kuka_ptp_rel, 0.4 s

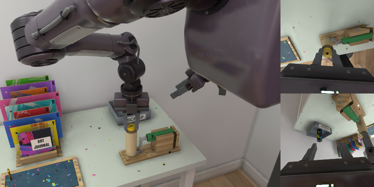R joints 71 61 -124 116 6 -24 -108, 447 -129 1009, 56 45 -70, -63 78 0, 64. L joints 59 27 -91 89 -73 -27 123, 409 82 941, 0 0 -100, -42 -91 0, 27. Torso joints 945. Base. Camera -221 408 1458, 76 -43 -48, -48 -88 3

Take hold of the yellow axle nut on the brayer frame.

R: PTP_REL {A1 0.12, A2 0.12, A3 0.03, A4 0.16, A5 -0.14, A6 -0.03, A7 0.04}
L: PTP_REL {A1 6.13, A2 -0.94, A3 -8.36, A4 1.00, A5 3.93, A6 4.79, A7 -42.46}
L: GRIP(0.0)
SET_torso({t1 -1.0})
